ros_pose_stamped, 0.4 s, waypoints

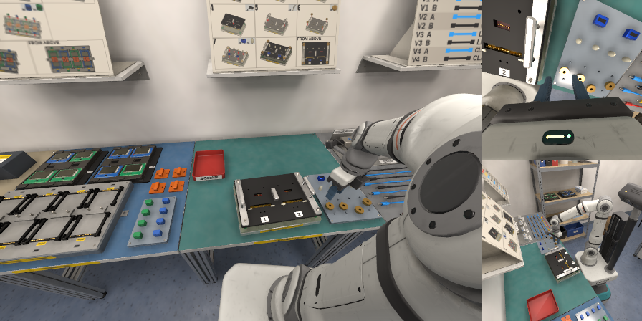R 345 -142 101, 1 1 -100, 55 -83 0, 40. Base. Camera 6 155 549, 73 4 -68, 6 -100 0
pose: {position: {x: 0.3448, y: -0.1421, z: 0.1007}, orientation: {x: -0.958, y: -0.288, z: -0.005, w: 0.002}}
gripper: {position: 0.0395}
base: {forward: 0.0000, left: 0.0000, turn_left: 0.000}

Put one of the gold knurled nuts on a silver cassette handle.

pose: {position: {x: 0.3404, y: -0.1519, z: 0.0313}, orientation: {x: -0.933, y: -0.361, z: -0.001, w: 0.001}}
